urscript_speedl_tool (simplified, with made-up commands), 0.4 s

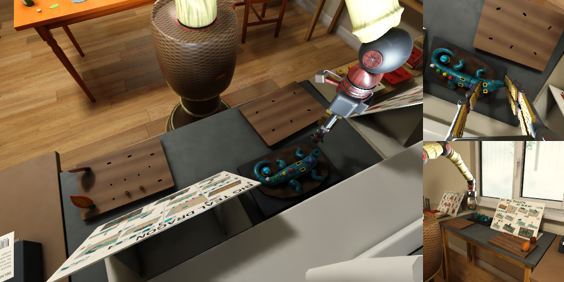R 324 557 366, -1 100 1, 63 0 78, 59. Camera 694, -1 86 51, 100 2 0

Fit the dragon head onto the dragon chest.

speedl(in_tool([-0.074, -0.045, 0.036, 0.01, 0.01, 0.14]), a=5)
rq_move(158)
